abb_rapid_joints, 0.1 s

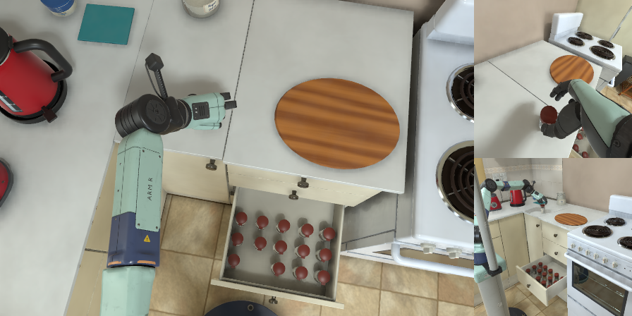R joints 48 49 -37 54 -13 62 107, 212 -715 1010, 13 -42 -90, -96 -28 0, 61, tips 14 9 124, 24 85 125, 6 85 125, -10 40 66, -21 39 60. Camera 79 -357 1819, 5 -28 -96, -98 -18 0
MoveAbsJ [48.3,48.9,-37.0,54.3,-13.2,62.2,107.1], vmax, fine, tool0;
g_MoveTo 60.6;
Set_thumb [14.2,9.3,124.2];
Set_index [23.6,84.9,125.4];
Set_middle [6.0,84.8,125.1];
Set_ring [-10.0,40.2,66.2];
Set_little [-21.3,39.0,59.6];

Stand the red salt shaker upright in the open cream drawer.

MoveAbsJ [48.5,50.8,-36.5,52.9,-12.8,63.5,107.0], vmax, fine, tool0;
g_MoveTo 61.1;
Set_thumb [15.1,9.1,124.2];
Set_index [23.6,85.0,125.4];
Set_middle [6.0,84.2,125.1];
Set_ring [-10.0,40.3,66.3];
Set_little [-20.5,39.0,59.7];
